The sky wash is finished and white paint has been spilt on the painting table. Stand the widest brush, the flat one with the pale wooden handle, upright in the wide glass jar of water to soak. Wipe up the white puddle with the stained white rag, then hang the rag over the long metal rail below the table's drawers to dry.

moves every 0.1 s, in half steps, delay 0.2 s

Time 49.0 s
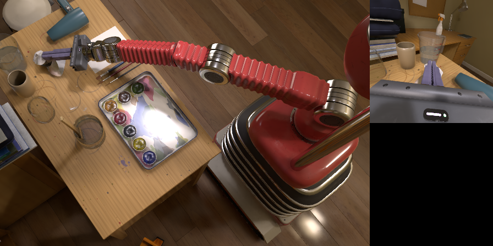C571 R388828428405530503504500600002

R513526480500498496500
R514524478500498496500
R514522478500496496500
R515520476500496496500
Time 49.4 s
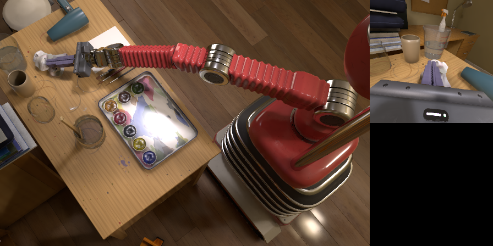C571 R390835423406533502502500600002

R515516474501496494500
R514512473499494493500
R515512474499494493500
R515514474500494491500
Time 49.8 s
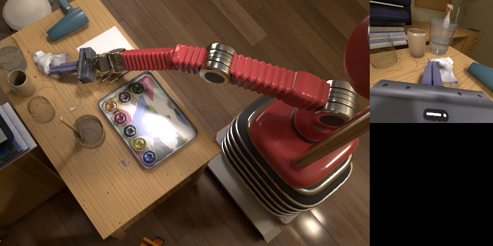C571 R393839418407537499498500600002

R515510474502494492500
R515510474501494494500
R517508471500492491500
R520504470500490491500
